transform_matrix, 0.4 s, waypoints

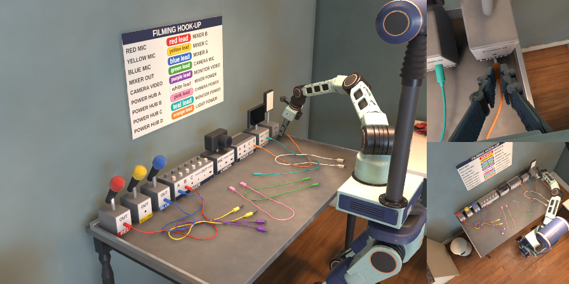R 657 -461 56, 44 -14 -88, 3 -98 17, 10. Base. Camera -370 1453 899, 57 -73 -39, -79 -61 -3
matrix: 0.895 0.027 0.445 0.657 0.101 -0.985 -0.142 -0.461 0.434 0.172 -0.884 0.056; gripper: 0.010
base: 0.000 0.000 0.000

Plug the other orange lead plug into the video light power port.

matrix: 0.895 0.027 0.445 0.667 0.101 -0.985 -0.142 -0.462 0.435 0.172 -0.884 0.058; gripper: 0.000
